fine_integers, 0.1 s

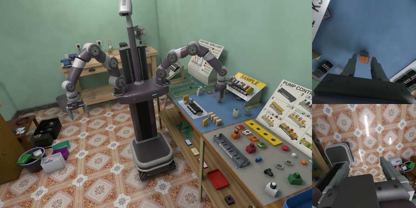R 241 -496 141, 0 0 -100, 0 -100 0, 94. L 341 555 48, 0 -1 -100, 46 -89 1, 42. Base. Camera 1386 -256 776, -83 22 -51, 31 94 -10
24062,-49613,14094,-31408,-2,27,9400,34069,55548,4801,30471,7372,-60,4202,0,0,0

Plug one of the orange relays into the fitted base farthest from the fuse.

24067,-49600,14096,-31409,-2,15,9400,34057,55465,3703,30511,7322,78,4202,-15,1,0
